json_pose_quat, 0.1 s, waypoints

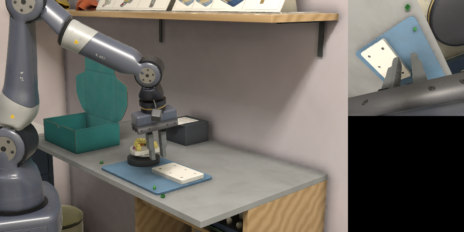R 423 -110 95, 11 10 -99, -99 -11 -12, 20. Camera 72 -1333 480, 30 93 -22, 95 -31 0
{"arm": {"position": [0.423, -0.110, 0.095], "rotation": [0.073, -0.745, 0.663, -0.009], "gripper": 0.020}}

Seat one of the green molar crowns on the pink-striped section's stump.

{"arm": {"position": [0.421, -0.168, 0.064], "rotation": [0.037, -0.856, 0.515, 0.024]}}
